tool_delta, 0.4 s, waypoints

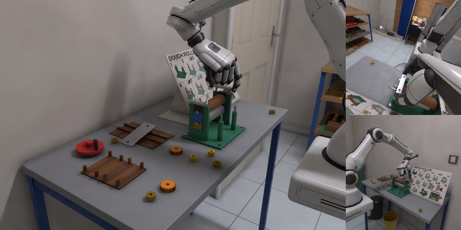R 192 330 1107, 17 95 27, 82 2 -57, 47, tips 22 19 177, 22 111 178, 9 63 89, -15 61 79, -31 59 72. Base. Camera 496, 0 38 93, 100 -1 0

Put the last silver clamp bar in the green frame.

R499500503500500500485t501515499i501487498m500499500r500500500l501499500
